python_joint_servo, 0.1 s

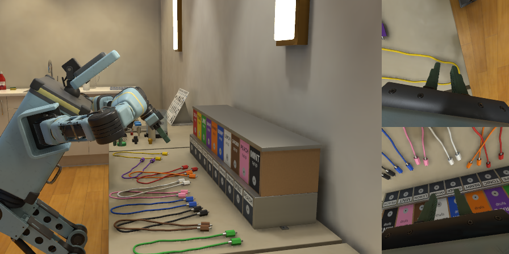R joints 136 55 -83 127 -107 88 -109, 521 -226 222, 58 0 -82, 0 100 0, 38. L joints 121 86 -87 141 89 -91 112, 337 353 77, 1 2 -100, -85 53 0, 24. Torso joints 310. Base. Camera 296 -1735 557, 21 96 -19, 98 -21 -1
right.servo_j([2.375, 0.963, -1.453, 2.215, -1.870, 1.537, -1.895])
right.gripper.move(0.038)
left.servo_j([2.111, 1.503, -1.523, 2.455, 1.556, -1.586, 1.960])
left.gripper.move(0.024)
torso.move(0.310)
base.move(0.000, 0.000, 0.000)

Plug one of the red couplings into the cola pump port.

right.servo_j([2.374, 0.964, -1.453, 2.216, -1.872, 1.536, -1.895])
left.servo_j([2.205, 1.339, -1.590, 2.354, 1.539, -1.613, 1.969])
left.gripper.move(0.038)
